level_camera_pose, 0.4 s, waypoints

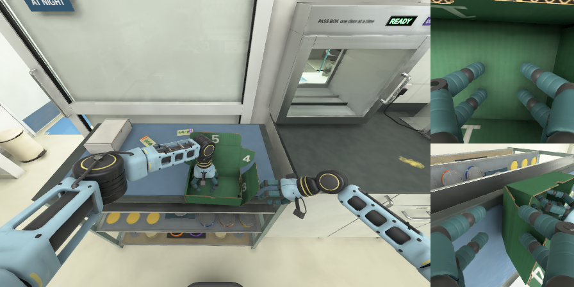R 188 555 287, -65 73 19, -75 -66 -1, 36, tips 19 -26 131, 19 26 131, -19 30 131, -19 -26 131. L -44 622 363, 0 99 -15, -100 0 2, 40, tips 19 28 131, 19 -28 131, -19 -27 131, -19 28 131. Base. Head 0 45. Camera 1529, 0 70 71, 100 0 0
R547639322435573519425434499036t500500500i500500500m500500500r500500500 L489656341500599485400500502040t500500500i500500500m500500500r500500500 B500500500 E500500

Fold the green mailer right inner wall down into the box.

R536635335429570496430428498042t500497500i500503500m500503500r500497500 L488659341500598483400500502039m500488502r500504502
